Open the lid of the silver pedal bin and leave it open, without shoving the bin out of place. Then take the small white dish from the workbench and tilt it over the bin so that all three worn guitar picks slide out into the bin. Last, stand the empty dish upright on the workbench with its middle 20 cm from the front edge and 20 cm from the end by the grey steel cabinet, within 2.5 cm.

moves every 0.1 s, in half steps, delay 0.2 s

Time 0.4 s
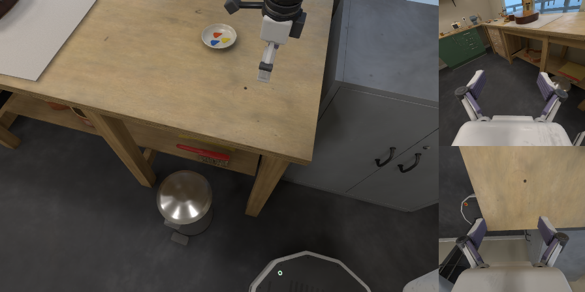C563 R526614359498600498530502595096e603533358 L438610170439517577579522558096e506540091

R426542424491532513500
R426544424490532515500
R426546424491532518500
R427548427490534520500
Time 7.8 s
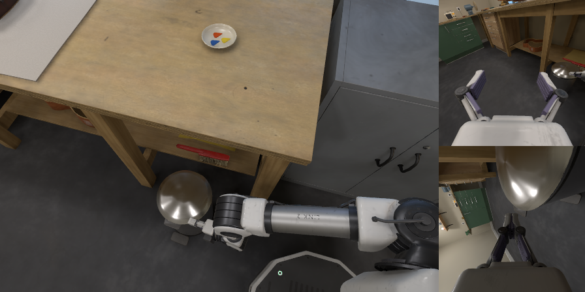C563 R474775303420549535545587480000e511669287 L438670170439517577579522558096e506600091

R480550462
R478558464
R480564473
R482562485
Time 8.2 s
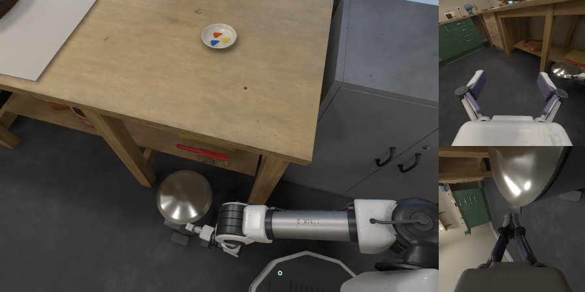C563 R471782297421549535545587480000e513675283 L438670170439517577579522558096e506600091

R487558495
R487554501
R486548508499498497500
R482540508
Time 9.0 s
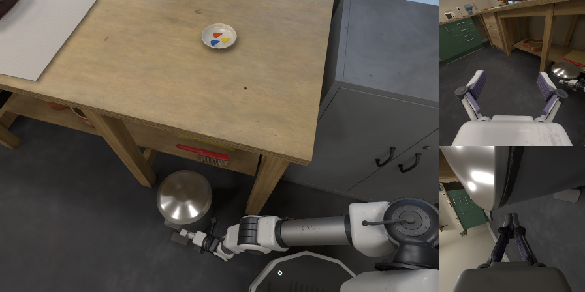C563 R462802296421550535546587480000e529700280 L438670170439517577579522558096e506600091

R472488511
R477480508499502502500
R483470506
R492464503500502500500
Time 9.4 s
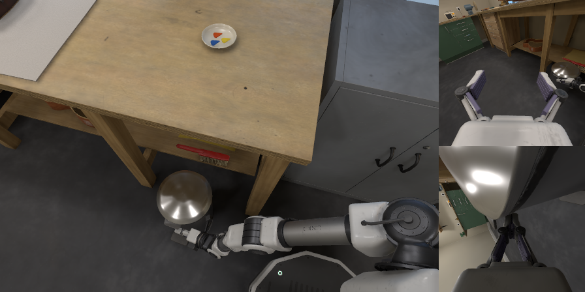C563 R456801298421550535546587480000e531702280 L438670170439517577579522558096e506600091

R494456504500504500500
R498452506500506500500
R499446508502508501500
R499440513502512501500
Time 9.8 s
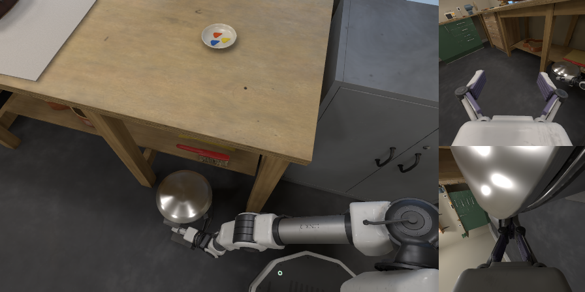C563 R455795299422550537545587479000e524694281 L438670170439517577579522558096e506600091

R501432520502514501500
R503422525502516501500
R507414531504518501500
R509406538504522501500
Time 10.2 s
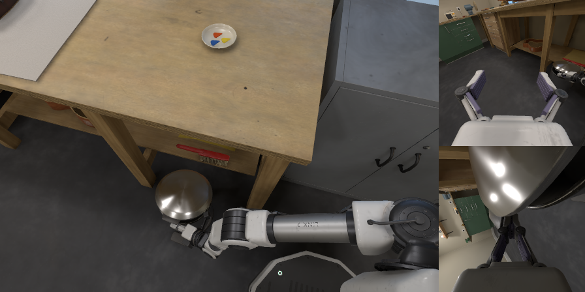C563 R455783301424550543544587476000e516681281 L438670170439517577579522558096e506600091

R514402546506522500500
R518398554506524500500
R521400562506526500500
R525404570508528501500
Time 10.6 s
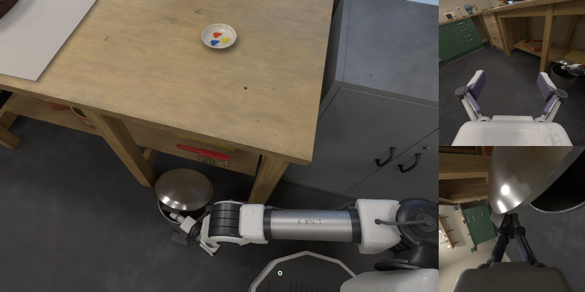C563 R457765309431548554540588473000e508663281 L438670170439517577579522557096e506600091

R527412579509528499500
R531420587511528500500
R534434590511528500500
R535444593511528500500
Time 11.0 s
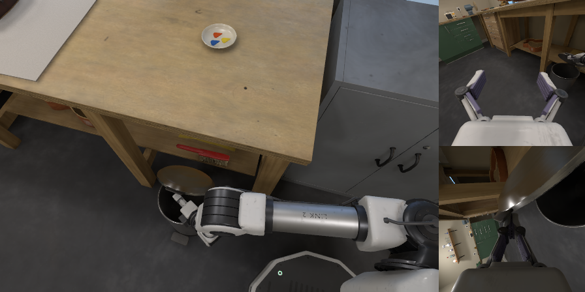C563 R462747322441545567535589471000e505646284 L438670170439517577579522558096e506600091

R532456589509526499500
R530464584509522499500
R529472575509520499500
R527476570509520499500
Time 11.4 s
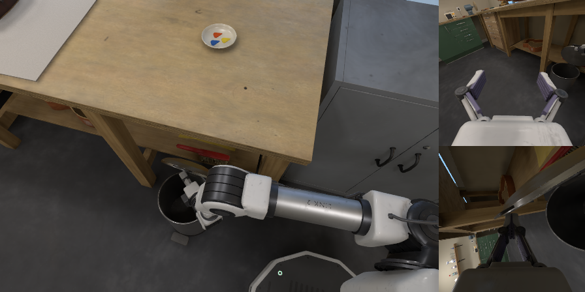C563 R468737340454541579531591471000e506637293 L438670170439517577579522557096e506600091

R524482561509518499500
R520488553508518501500
R518494543506516500500
R514496535506512500500
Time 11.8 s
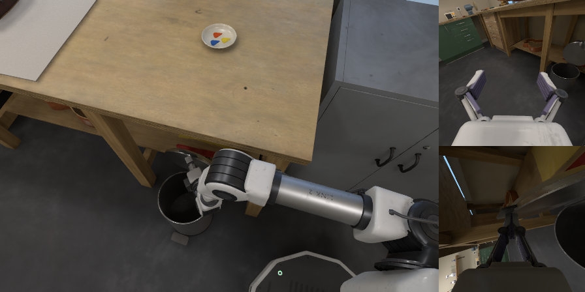C563 R473732353465537586528592472000e508635301 L438670170439517577579522557096e506600091

R512496530506510500500
R510498525504510500500
R507498516
hold
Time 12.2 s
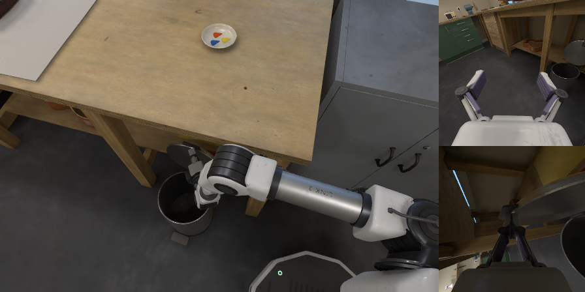C563 R475732360472533590525593474000e509637305 L438670170439517577579522557096e506600091

hold
hold
hold
R493490480494494500500
R482480459487488501500
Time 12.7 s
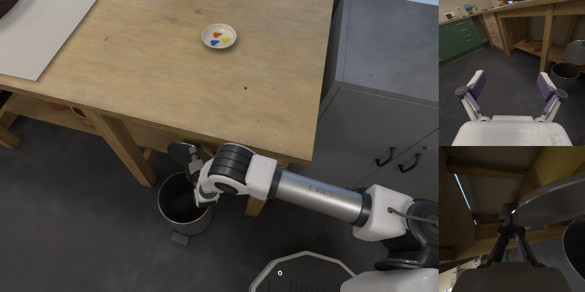C563 R475732362474533591525593474000e509638306 L438670170439517577579522558096e506600091

R471460437478480500500
R465448429474476501500
R462432425471474502500
R460422425471472504500
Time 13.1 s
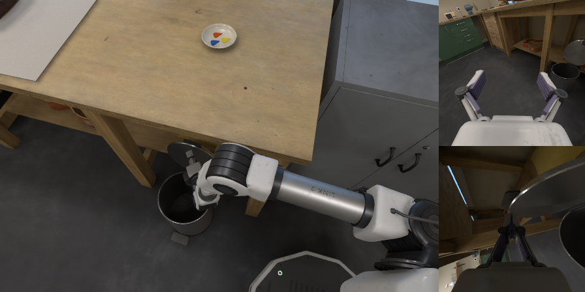C563 R472728354467540586527591468000e508630303 L438670170439517577579522558096e506600091

R462412432471472504500
R464406437471472504500
R467400442473474504500
R471398448473474503500
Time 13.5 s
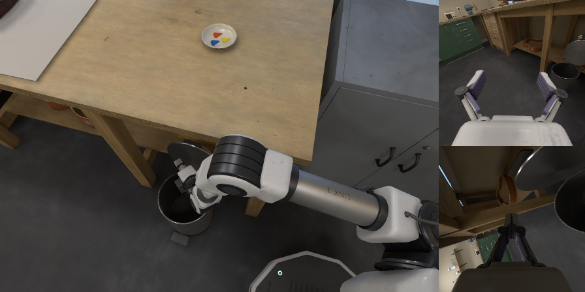C563 R464714340452553570532585457000e511608296 L438670170439517577579522557096e506600091

R474394451473474503500
R478392457473474503510
R482390463475476503507
R486386471475476503508
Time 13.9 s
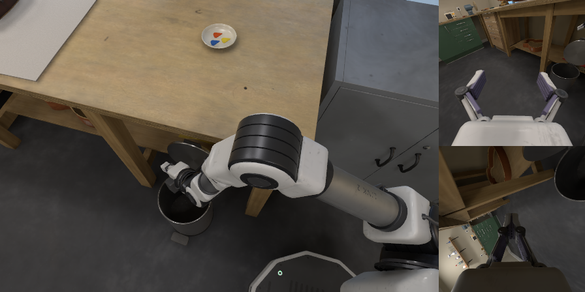C563 R458694329441563550539577449000e520587293 L438670170439517577579522557096e506600091

R491382479476476501500
R497382490477476500505
R506382507480478497500
R512388520483482494504
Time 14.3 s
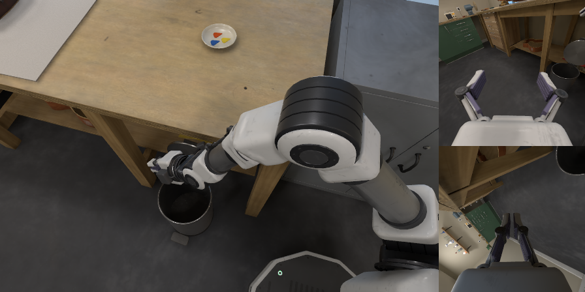C563 R455669322433569527547568444009e540566297 L438670170439517577579522557096e506600091

R517410528488488493500
R521434534492492493500
R524450539496496494500
R525452542498498495503
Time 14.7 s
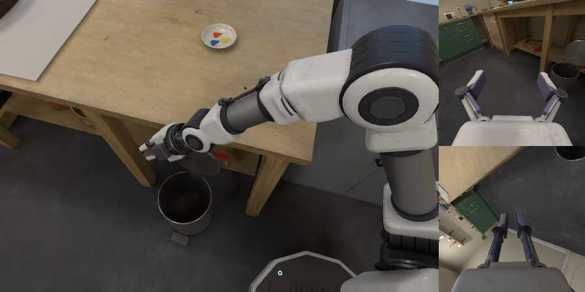C563 R456651324433573513555561443015e552560304 L438670170439517577579522557096e506600091

R533450558499498491500
R544448579501500487500
R553456596501502485500
R557468601501504485500
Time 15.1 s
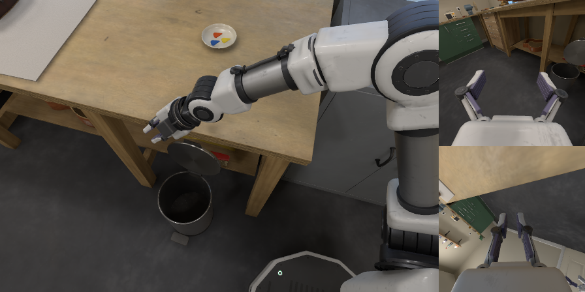C563 R461641333436576509559557443018e562558313 L438670170439517577579522557096e506600091

R559482602504506484500
R560488600506508485500
R560494600508510486500 L503498499
R562498601508510486500
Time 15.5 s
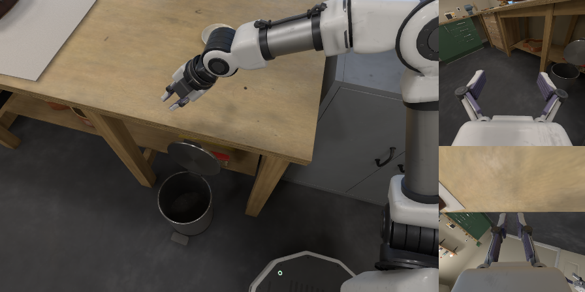C563 R472635352444582511564551442018e574562327 L438670170439517577579522557096e506600091

R564502602508510486500
R566504601508510486500
R567504599509512487500
R568506597509512488500
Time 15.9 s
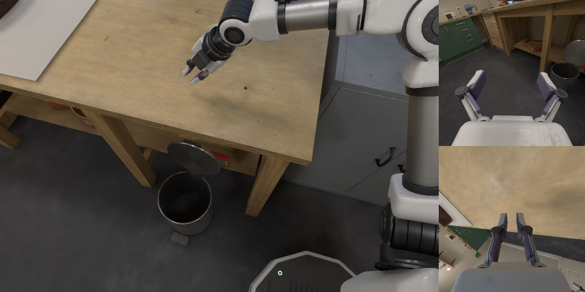C563 R484634372452586517565548441018e583568338 L438670170439517577579522557096e506600091

R568508595509512488500
R568510595509512488500
R563508586511510489500
R554508572510510491500
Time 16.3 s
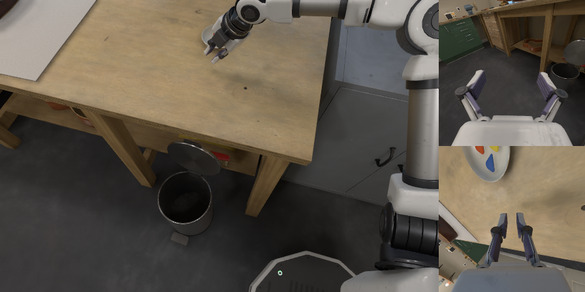C563 R499636394461589525564545438018e592578348 L438670170439517577579522557096e506600091

R541504550507508494500
R527502530504506495500
R514500514
hold
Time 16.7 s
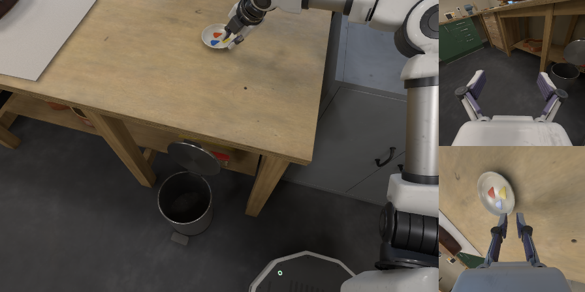C563 R508638407467589531562545436018e595583352 L438670170439517577579522557096e506600091

hold
hold
hold
hold
R502496494
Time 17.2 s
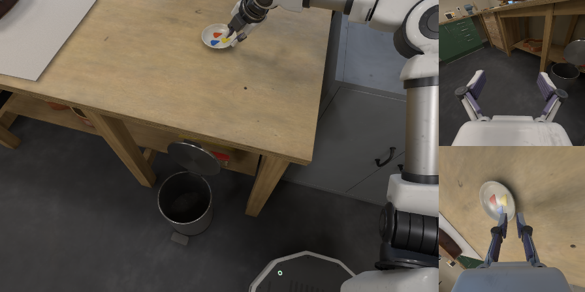C563 R510638409468589532562545436018e595583352 L438670170439517577579522557096e506600091

hold
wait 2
R504512506
R508524514502502501500
R505530515
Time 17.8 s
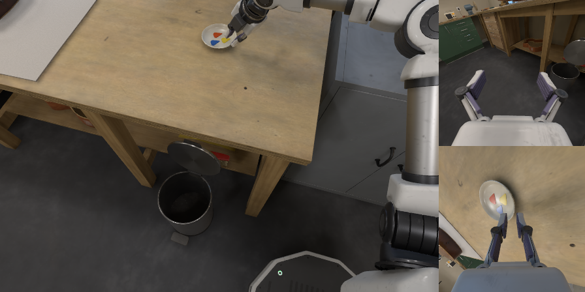C563 R510638409468589532562545436018e595584352 L438670170439517577579522557096e506600091

R498528510
R493522506
R494518504
R496514505
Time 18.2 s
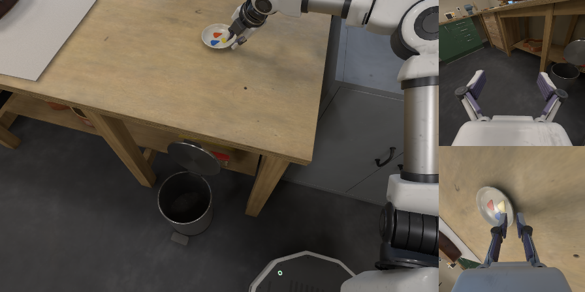C563 R510643411468589533562546436018e595586354 L438670170439517577579522557096e506600091

R499510504
hold
R502500501
R503500499500500500482
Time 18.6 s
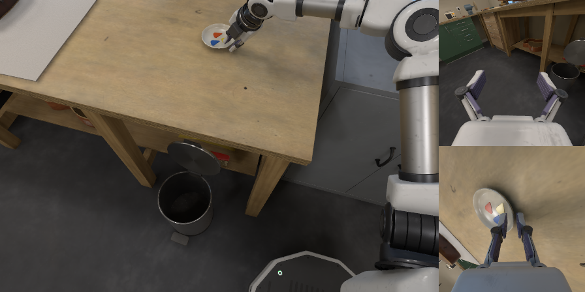C563 R508647413468589533562546436018e593587355 L438670170439517577579522557096e506600091

hold
hold
hold
R501494498
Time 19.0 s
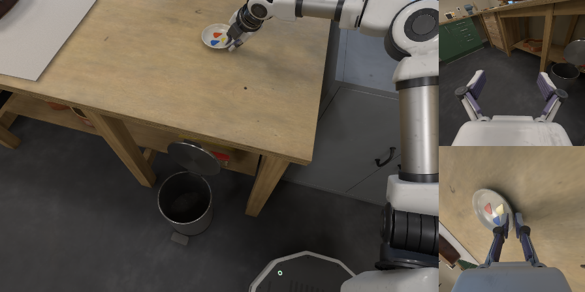C563 R509647413469589533562545436005e593587355 L438670170439517577579522557096e506600091

R501484498
R501468496
R498446489
R494434483
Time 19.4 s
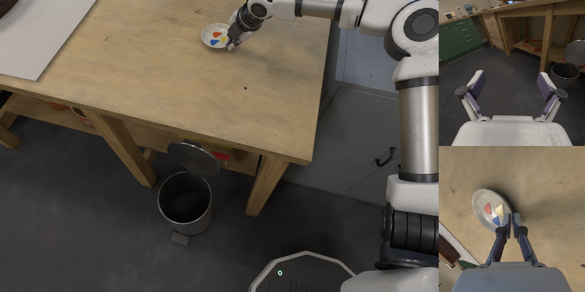C563 R508646413469589533562545436005e593586354 L438670170439517577579522557096e506600091

R495450485
R497476492
hold
hold
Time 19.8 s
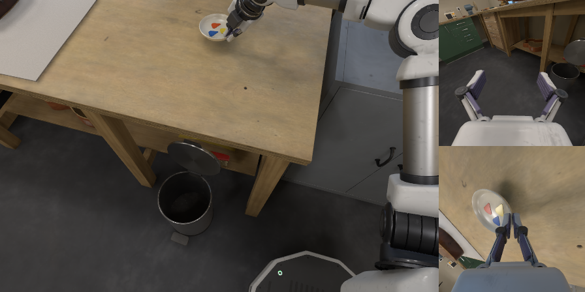C563 R507636410469589533562545436005e591582351 L438670170439517577579522558096e506600091

hold
hold
R492494477500496500500
R480490452498490499500
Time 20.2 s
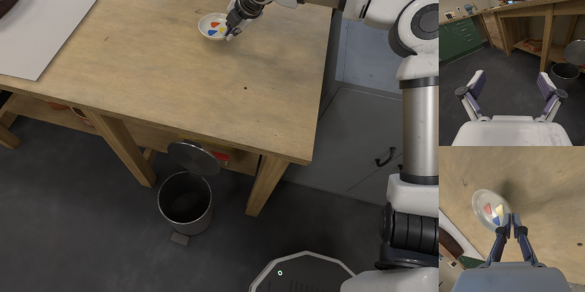C563 R507636410469589533562545436005e591582351 L438670170439517577579522557096e506600091

R467486423497484501500
R458482404497478501500
R456482393497476501500
R455482388496476500500
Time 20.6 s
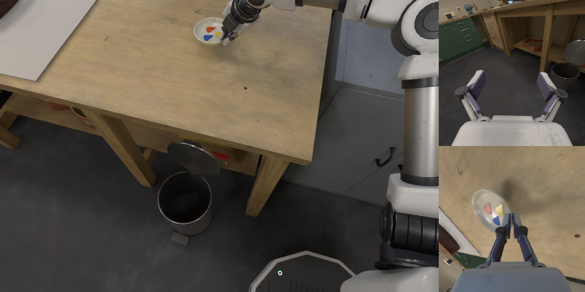C563 R503635403467589530565545439005e590578348 L438670170439517577579522558096e506600091

R456484387497476503500
R458486387497474503500
R460488386499474504500
R463490385499476504500
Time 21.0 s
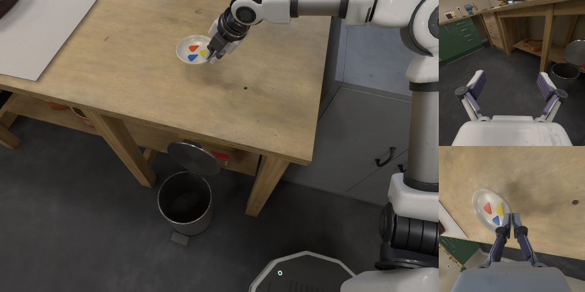C563 R494631381463590524574544450005e587569340 L438670170439517577579522558096e506600091

R463494385500476504500
R465498386500476504500
R465504384500476506500
R465512384500476506500
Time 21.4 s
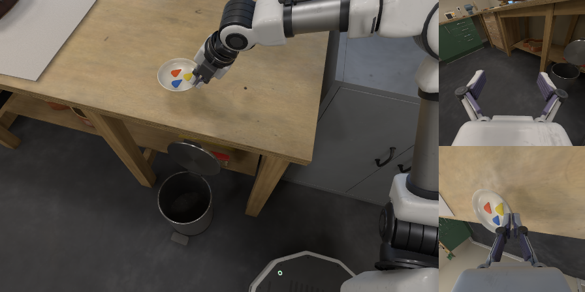C563 R486630359458589518581546463005e582561328 L438670170439517577579522558096e506600091

R468522389500476504500
R469534392500476504500
R472552399500478504500
R476566407502480505500
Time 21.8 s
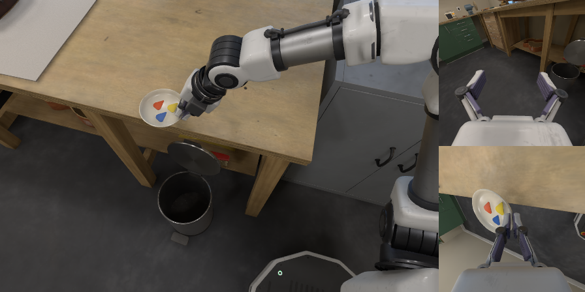C563 R478632336454588513584548477005e575554313 L438670170439517577579522558096e506600091

R478584423503484503500
R483596440501486503500
R487608461502490501500
R493614478503494499500
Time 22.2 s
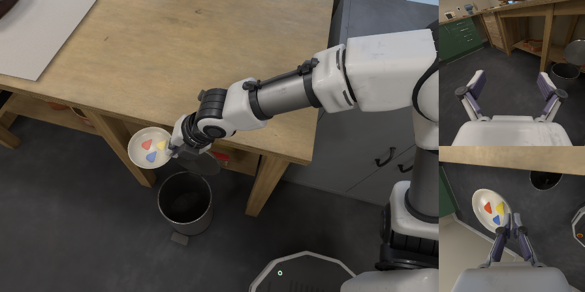C563 R473645317451586509586550489005e563552298 L438670170439517577579522558096e506600091

R497618490503498497500
R502618501505500498500
R504618512510500497500
R505618519512502496500
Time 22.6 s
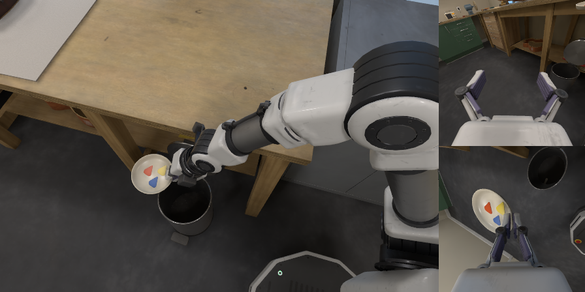C563 R470667311451587509587549494005e547560295 L438670170439517577579522558096e506600091

R508616529517502494500
R510616534520502493500
R511614538524500492500
R514612542526500493500
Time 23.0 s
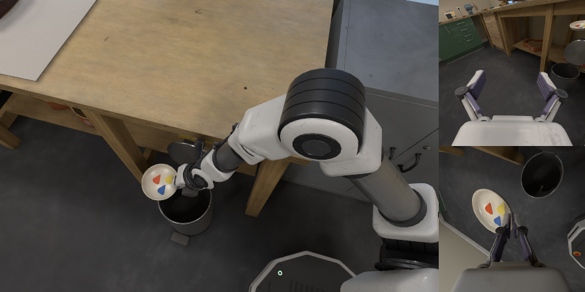C563 R471690315454587516588547497005e532573298 L438670170439517577579522558096e507600091

R516610547531498493500
R517608550534496490500
R515602549537492488500
R514596546538490489500
